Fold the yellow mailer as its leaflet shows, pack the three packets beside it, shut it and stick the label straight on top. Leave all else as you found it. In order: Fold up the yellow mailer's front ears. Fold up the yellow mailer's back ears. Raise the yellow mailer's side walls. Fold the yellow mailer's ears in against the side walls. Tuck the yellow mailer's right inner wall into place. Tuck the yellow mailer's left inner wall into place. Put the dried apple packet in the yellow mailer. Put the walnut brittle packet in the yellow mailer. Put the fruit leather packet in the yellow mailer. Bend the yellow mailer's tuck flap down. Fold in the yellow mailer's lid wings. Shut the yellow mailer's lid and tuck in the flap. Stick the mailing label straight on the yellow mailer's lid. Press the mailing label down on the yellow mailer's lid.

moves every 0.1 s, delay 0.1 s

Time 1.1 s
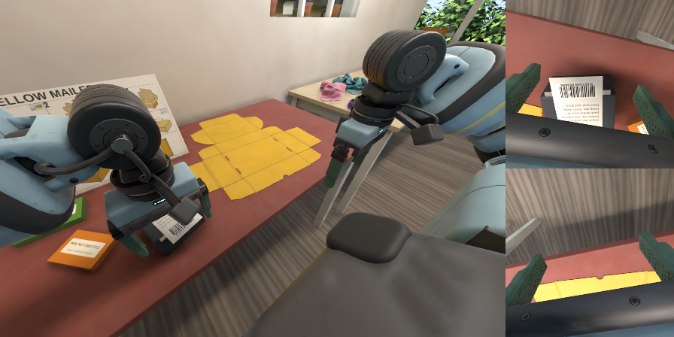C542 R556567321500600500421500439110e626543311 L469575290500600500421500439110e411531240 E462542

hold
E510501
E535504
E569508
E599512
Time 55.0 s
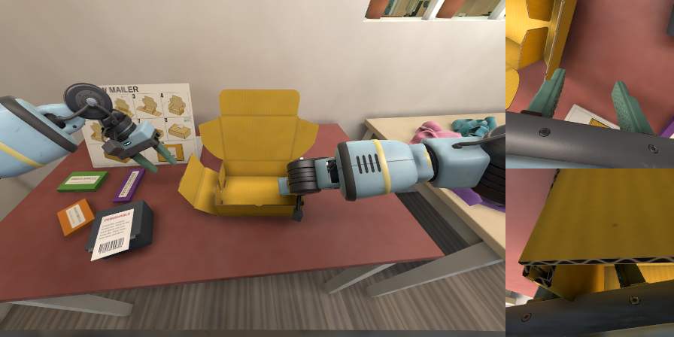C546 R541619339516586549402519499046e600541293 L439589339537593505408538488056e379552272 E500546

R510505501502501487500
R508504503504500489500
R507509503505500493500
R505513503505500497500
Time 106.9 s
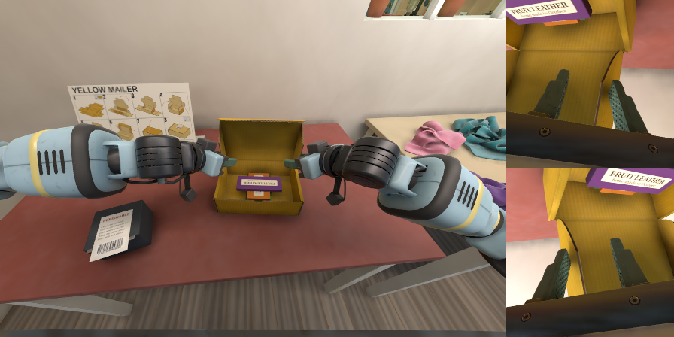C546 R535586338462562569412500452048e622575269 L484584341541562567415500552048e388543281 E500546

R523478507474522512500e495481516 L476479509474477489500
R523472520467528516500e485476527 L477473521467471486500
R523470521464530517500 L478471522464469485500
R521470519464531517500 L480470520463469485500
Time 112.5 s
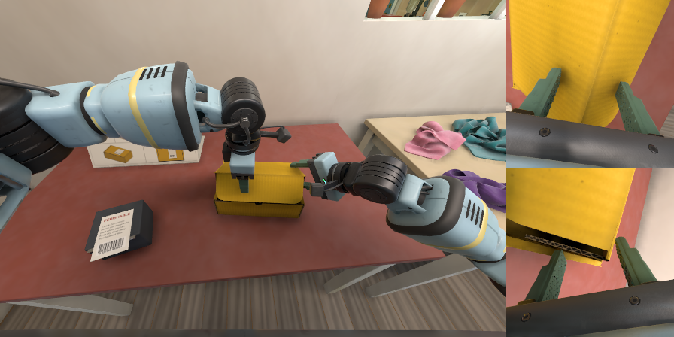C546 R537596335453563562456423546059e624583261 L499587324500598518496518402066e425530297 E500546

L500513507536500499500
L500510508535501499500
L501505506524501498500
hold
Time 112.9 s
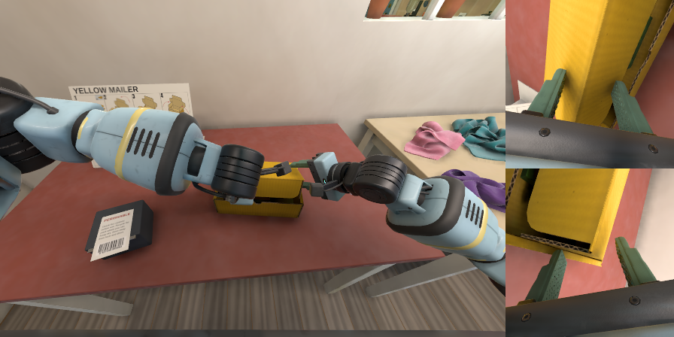C546 R537596335453563562456423546059e624583261 L499591326502578562496562422055e423529297 E500546

hold
hold
L500505501503499501500
R503502499499500499511 L500509499506499500504
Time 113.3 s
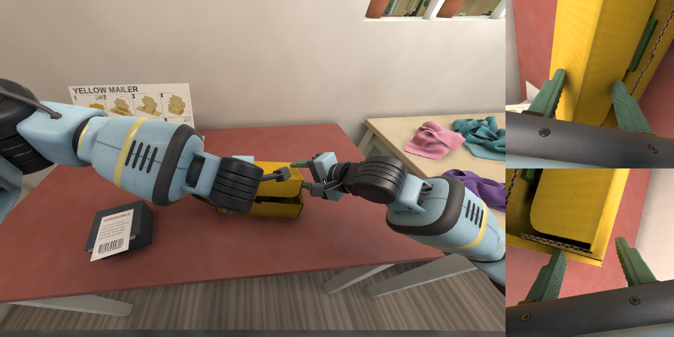C546 R537596335453563562456423546059e624583261 L500591327503576565497565424055e424530297 E500546

R515489488497500498500 L500511497503500500500
R529477477493500496500 L499511496496500501500
R536476474485499489500 L499507494481500502500
R536485477476499481500 L499503492468499501508
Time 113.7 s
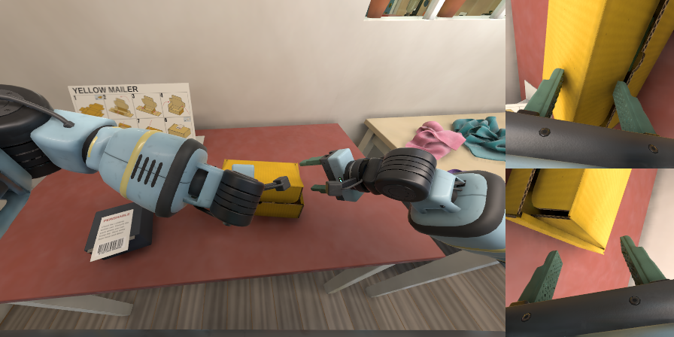C546 R545590328456570557453428552070e629578258 L499596325502576565496565424060e425532297 E500546

R537489479471499477500 L500505491469500500500
R537489479471498477500 L500510491477500500500
R527491485481499484500 L500515492481500501500
R511495494492499494500 L500516493482500501500e505509502
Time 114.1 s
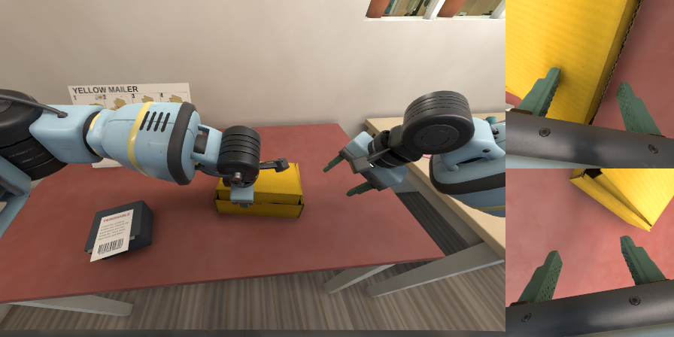C546 R560585319481595524436470570070e629565266 L499598321501596530496530405068e423533297 E500546

Re500495502 L500517496487500500500
L500517499494500500500
L500512500
hold
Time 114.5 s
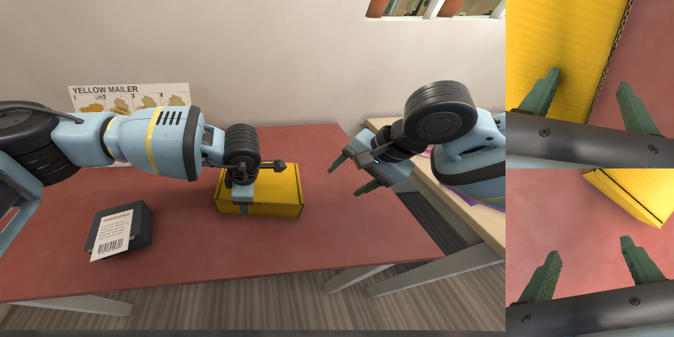C546 R561584319483597520435474571070e629562268 L499604320501599515496515401067e424537298 E500546

L500498500
L498486500
L489468497
L476456493499502500500
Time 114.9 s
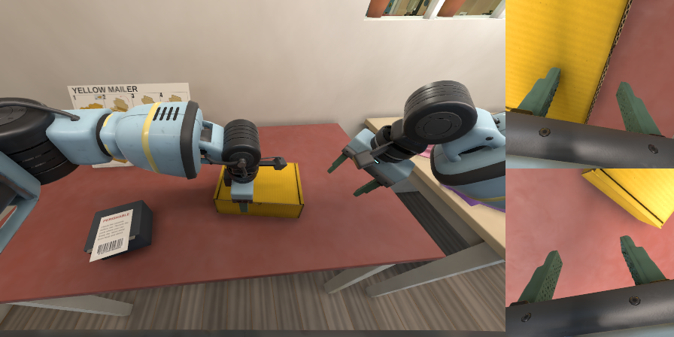C546 R561584318483597520435474571070e629562268 L498600319500599515496515401067e424536297 E500546

L461466493497515501500
L451483496496529503500
L445494499496536503500
L442498499495538503500e451503475
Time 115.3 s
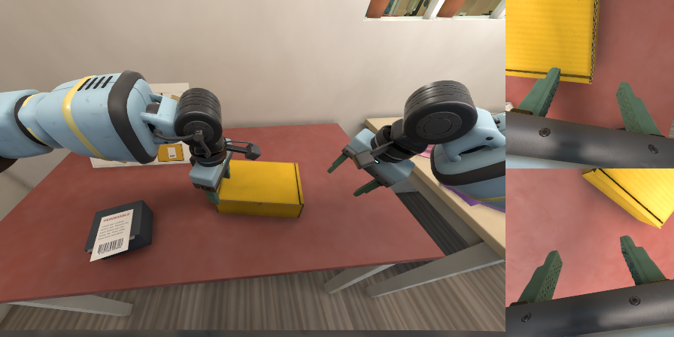C546 R561584319483597520435474571070e629562268 L481588317502599511468511406067e408530292 E500546

L441500498495538503500e455502473
L440499499496538503500
L440499499496538503500
L444500499495535503500
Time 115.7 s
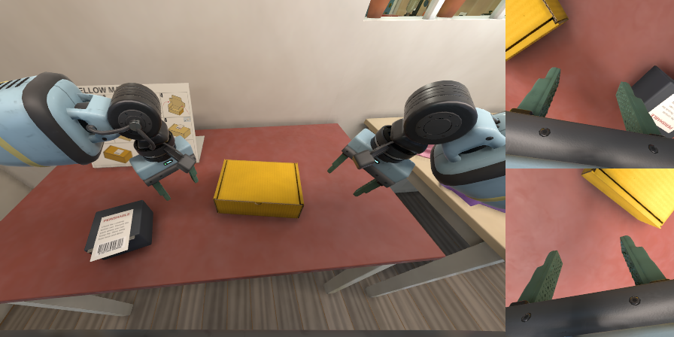C546 R561584319483596520435474571070e629562268 L458587317502600505427505432067e388532280 E500546

L463500499497523502500
L486500500499510501500
hold
hold
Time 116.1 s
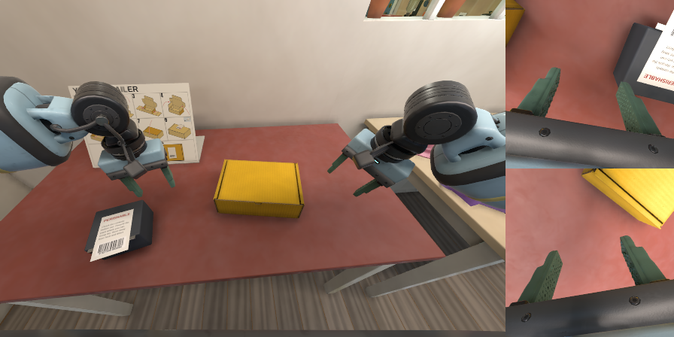C546 R561584319483597520435474571070e629562268 L442587317501600500408501462067e379534272 E500546

hold
hold
hold
R499500499 L500499499
hold
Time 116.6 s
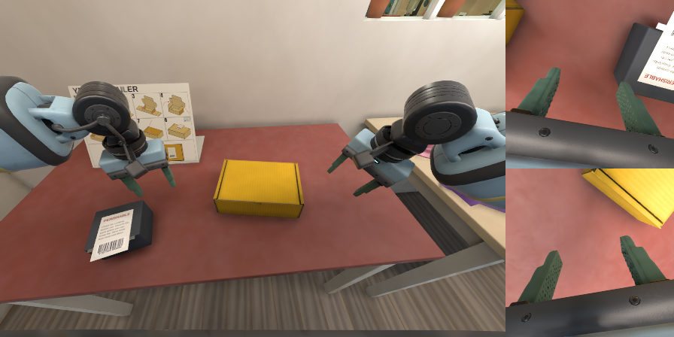C546 R561584319483597520435474571070e629562268 L442587317500600500408500462067e379534272 E500546

L500500500
hold
hold
R482502497504485491460e488496515 L478499491
R464505493508469482500e477486529 L456499482500501500500
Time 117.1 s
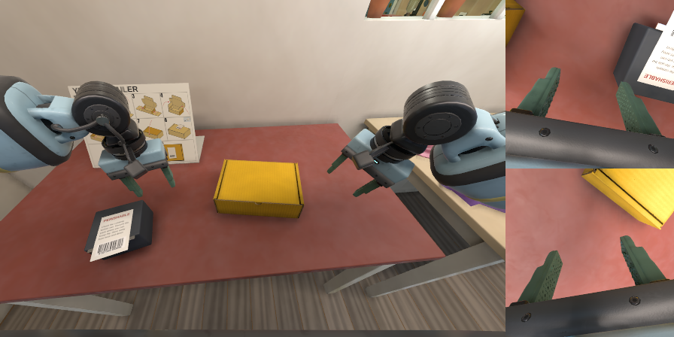C546 R561584318483597520435474571070e629562268 L442587316500600500408500462067e379534272 E500546

R455504491510463479500e471477534 L445499479500502500500
R456504492509463479500e468471533 L447499479500502500500
R457505492509463479500e464467532 L449499479500502500500
R457504493509463480500e460471529 L449499479500502500500
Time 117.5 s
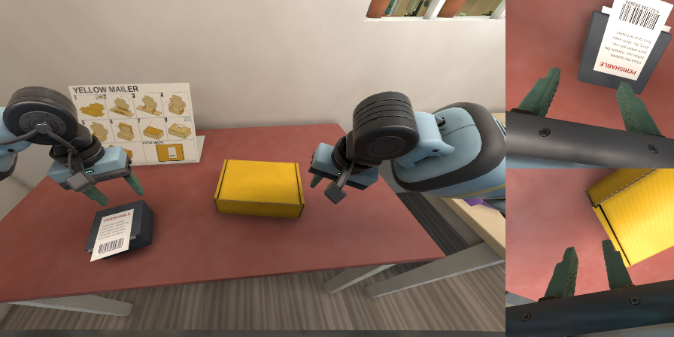C546 R544586315499596528404491527030e617554281 L422587309500600500407500464067e367536254 E500546

R457504493509463480500e458472525 L448499479499502501500
R456504493509463480500e453472522 L451498481499502501500
R455503493509463480500e450478519 L470499488
R455504493509463480500
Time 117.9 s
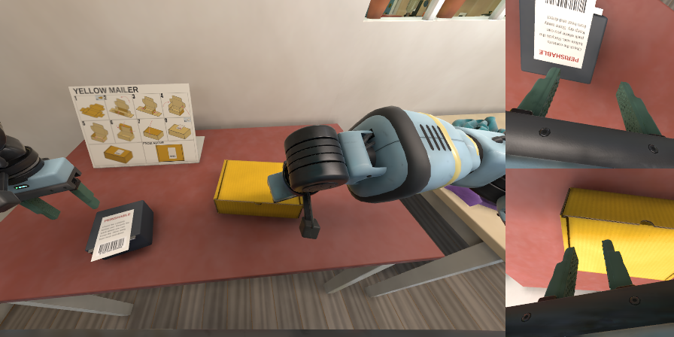C546 R525588312508590544406522473030e598541293 L400587300500600500406500467067e359540235 E500546

R455504493509463480500
R454503493509463480500 L501500501
R453503492509463480500e451483503
R452503492509463480500
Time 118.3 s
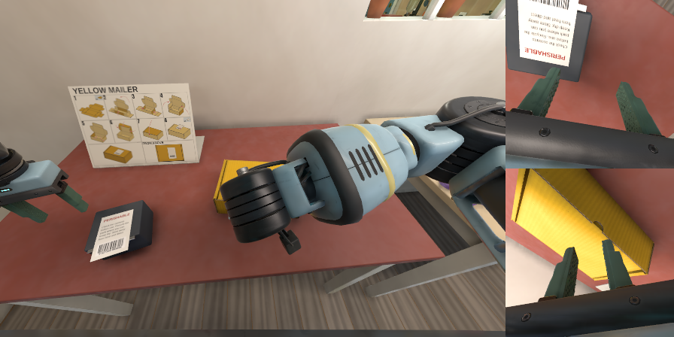C546 R508590310506581558439549438030e576535298 L397586299500600500406500467067e359540232 E500546

R452504492509462480500
R456504492508465482500
R472502495505478489500
R490500498502492496500
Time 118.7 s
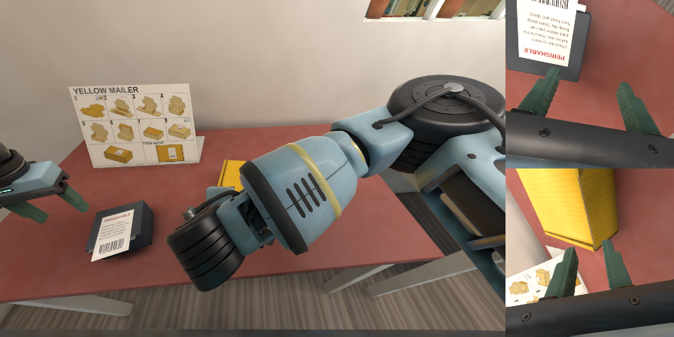C546 R485592306492572569503570428030e557529297 L397587299500600500406500467067e359540232 E500546

hold
hold
R501500500
hold
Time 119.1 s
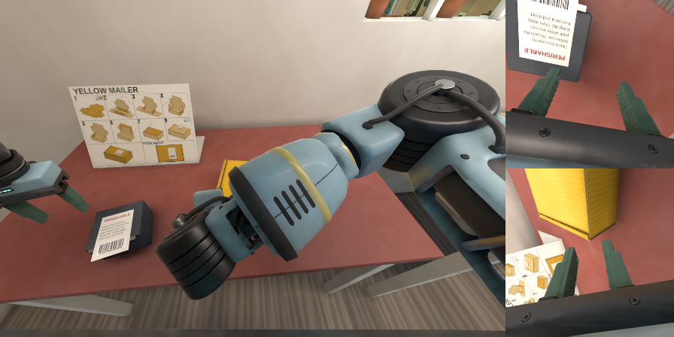C546 R482592305489571570511571430030e555528297 L397587299500600500406500467067e359540232 E500546

B499502502
B495507506
B490514513
B484521520
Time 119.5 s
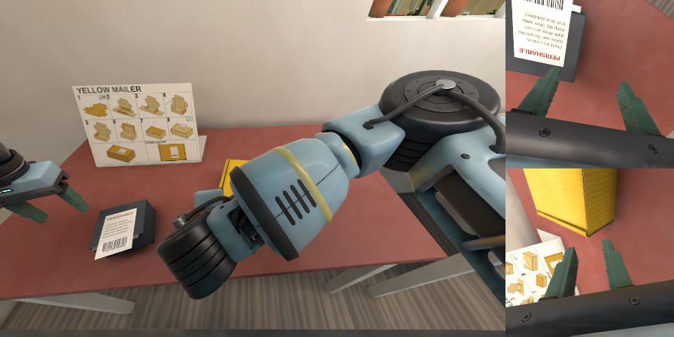C546 R482592305489571570511571430030e556528297 L397587299499600500406499467067e359540233 E500546

B480526525
B477530529
B475532531
B475532531
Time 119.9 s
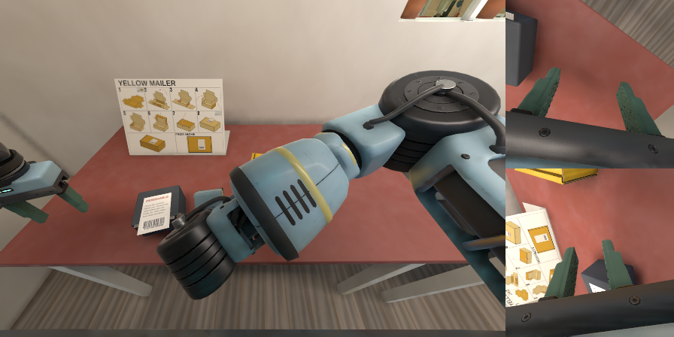C546 R482592305489571570511571430030e558529298 L397587299500600500406500467067e361540235 E500546

B476531529
B479527526
B483523522
B488517516
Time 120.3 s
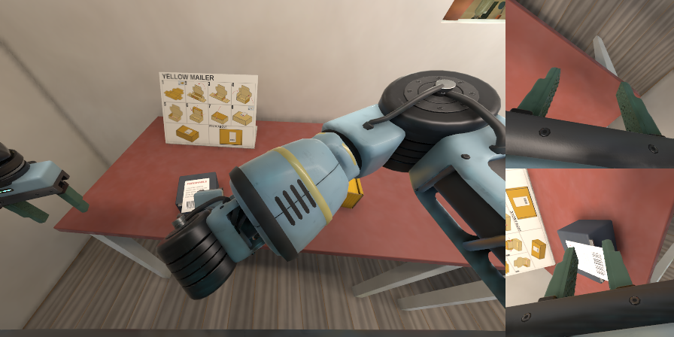C546 R483592305490571570511571430030e558529298 L397587299500600500406500467067e361540235 E500546

B493510509
hold
hold
hold
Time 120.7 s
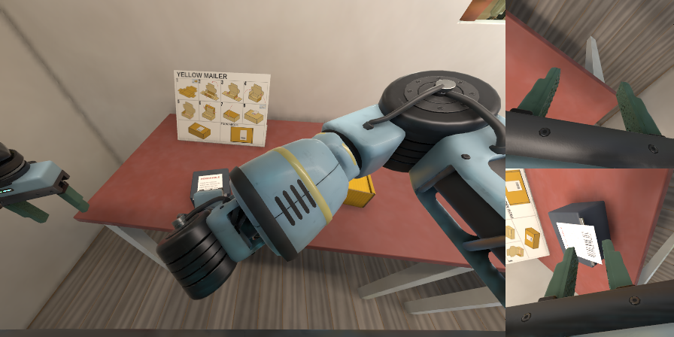C546 R483592305490571570511571430030e556529297 L397587299500600500406500467067e359540233 E500546

hold
hold
hold
hold
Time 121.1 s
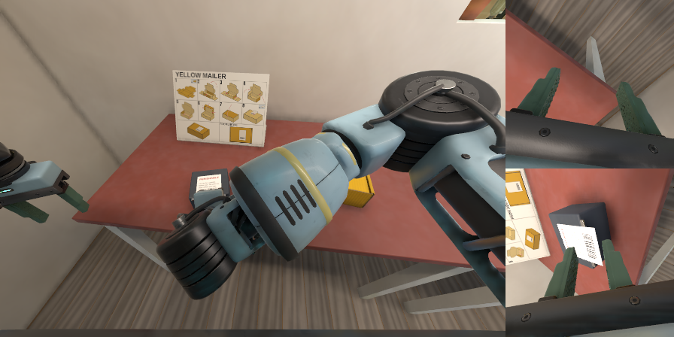C546 R483592305489571570511571430030e556529297 L397587299500600500406500467067e359540233 E500546

R491506506
R482513512
R479516515
R481516515
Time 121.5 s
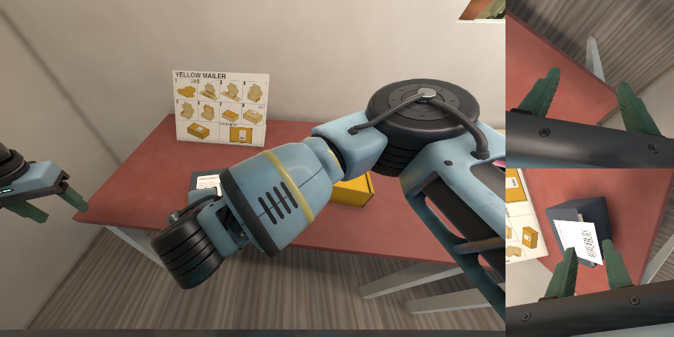C546 R478595309490571570511571430030e553531297 L397587299500600500406500467067e359540232 E500546

R486517517
R491518518
R495515515
R498510511
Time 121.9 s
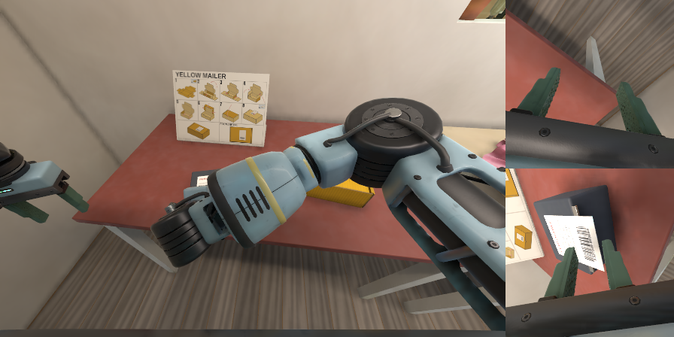C546 R472603316490571570511571430030e548536297 L397587299500600500406500467067e359540232 E500546

R499505508
R500500506
R499493504e502493500
R499488503e502491500
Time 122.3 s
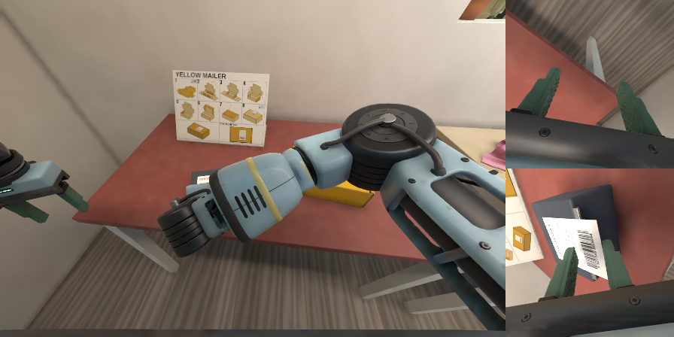C546 R472604319489571570511571430030e548538297 L397587299500600500406500467067e359540232 E500546

R499488503e503491500
R500491503
R500494502
hold
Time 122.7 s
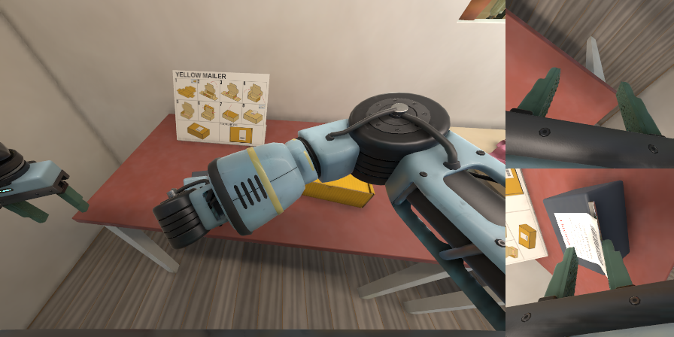C546 R471599320489571570511571430030e549535297 L397587299500600500406500467067e359540232 E500546

hold
R500500500500500501492
hold
R500500500500500500500
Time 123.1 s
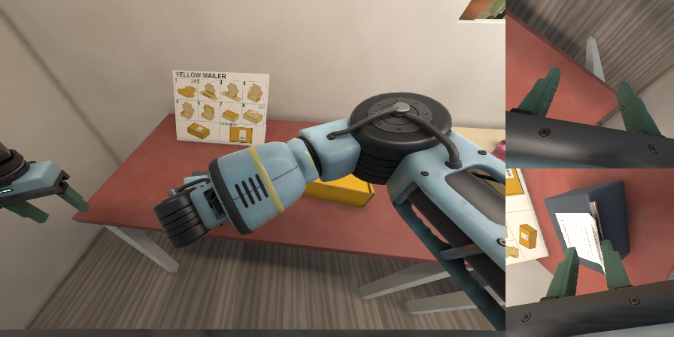C546 R472599320489571570510571430022e549535297 L397587299500600500406500467067e359540232 E500546

hold
R500500499500500500490
R500503498
R500506497
